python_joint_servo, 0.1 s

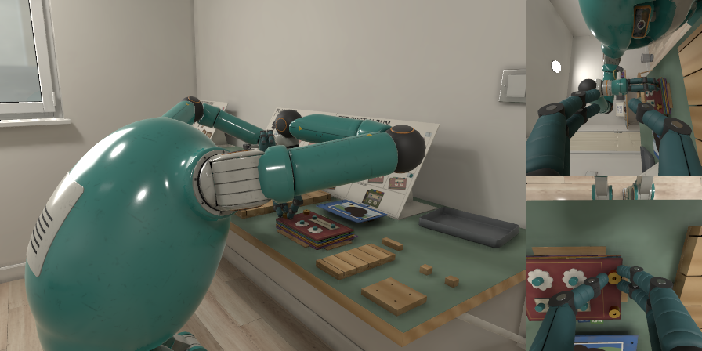R joints 121 54 -65 132 -76 93 -164, 340 -59 44, 0 1 -100, -1 100 1, 10, tips 0 -17 146, 12 11 147, -12 10 147. L joints 129 81 -113 97 17 87 60, 413 131 174, -55 -83 3, 6 -8 -100, 39, tips 0 29 146, 12 -28 146, -12 -28 147. Torso joints 322. Base. Camera -255 -822 378, 55 80 -24, 83 -56 0
right.servo_j([2.106, 0.946, -1.129, 2.312, -1.334, 1.629, -2.867])
right.gripper.move(0.010)
right.move_thumb(0.000, -0.017, 0.146)
right.move_index(0.012, 0.011, 0.147)
right.move_middle(-0.012, 0.010, 0.147)
left.servo_j([2.256, 1.413, -1.968, 1.699, 0.305, 1.525, 1.052])
left.gripper.move(0.039)
left.move_thumb(0.000, 0.029, 0.146)
left.move_index(0.012, -0.028, 0.146)
left.move_middle(-0.012, -0.028, 0.147)
torso.move(0.322)
base.move(0.000, 0.000, 0.000)

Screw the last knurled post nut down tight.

right.servo_j([2.132, 0.955, -1.153, 2.314, -1.327, 1.609, -2.642])
right.gripper.move(0.000)
right.move_thumb(0.000, -0.006, 0.143)
right.move_index(0.012, 0.006, 0.145)
right.move_middle(-0.012, 0.006, 0.145)
left.servo_j([2.259, 1.415, -1.967, 1.700, 0.305, 1.525, 1.055])
left.move_thumb(0.000, 0.029, 0.145)
torso.move(0.321)
